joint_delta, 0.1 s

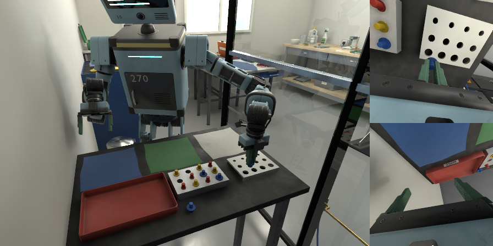R joints 29 13 -22 137 13 -102 14, 432 -141 194, 63 22 -75, -33 94 -1, 110. L joints 33 66 -20 94 67 -92 42, 406 514 88, -1 0 -100, -50 87 0, 13. Torso joints 490. Base. Camera 1164 374 629, -88 -15 -45, -17 99 -2

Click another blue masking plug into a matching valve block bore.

R500500500500500500500500 L528459474547470466566496
